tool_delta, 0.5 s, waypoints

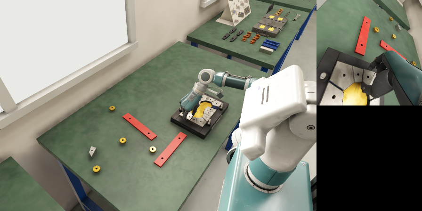R 173 805 768, 4 100 8, -79 8 -61, 22, tips 15 21 124, 15 71 125, 7 45 63, -10 43 56, -22 41 51. Base. Camera 1696, 2 69 72, 100 -2 0

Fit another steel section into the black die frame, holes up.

R500500500500500501507t500495500i500506500m500500501r500500500l501499500 B500500500
